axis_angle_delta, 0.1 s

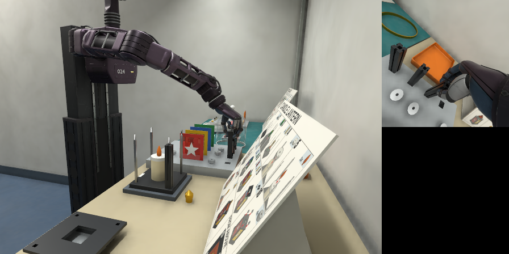R 598 47 87, 0 0 -100, 96 26 0, 13, tips 13 26 104, 20 52 105, 5 51 105, -8 34 53, -18 33 48. Base. Camera 920 -757 287, -51 83 -20, 85 53 2

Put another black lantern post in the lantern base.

position: -0.1 -0.3 3.8; gripper: 0.0; thumb: 0.1 1.4 -0.4; index: -0.1 -0.8 -0.2; middle: 0.0 -0.7 -0.3; ring: 0.0 0.0 -0.1; little: 0.1 0.0 -0.2
base: 0.0 0.0 0.0
